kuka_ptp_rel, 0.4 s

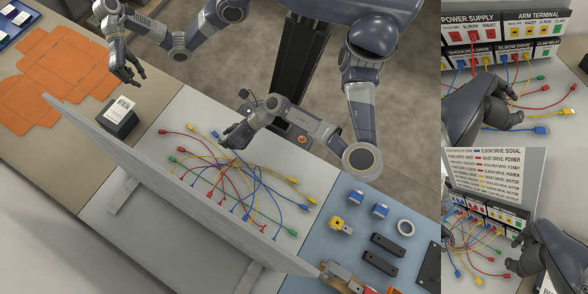R joints 62 47 -10 90 80 -115 -6, 415 -367 273, -1 62 -79, 96 23 17, 11, tips 15 28 124, 15 66 126, 7 44 74, -10 40 66, -21 39 60. L joints 23 79 -116 120 14 -64 140, 388 -62 117, 4 -59 -81, -100 -7 0, 12, tips 15 -28 124, 15 -66 125, 6 -44 74, -10 -40 66, -22 -39 60. Torso joints 530. Base. Camera 739 180 1056, -31 -23 -92, -54 84 -3

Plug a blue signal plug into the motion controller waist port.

R: PTP_REL {A1 -0.05, A2 0.18, A3 0.04, A4 0.07, A5 0.10, A6 -0.05, A7 0.25}
R: GRIP(11.1)
L: PTP_REL {A1 -0.85, A2 -1.57, A3 -6.27, A4 -7.75, A5 -6.44, A6 20.79, A7 -5.77}
L: GRIP(11.7)
SET_torso({t1 -1.3})
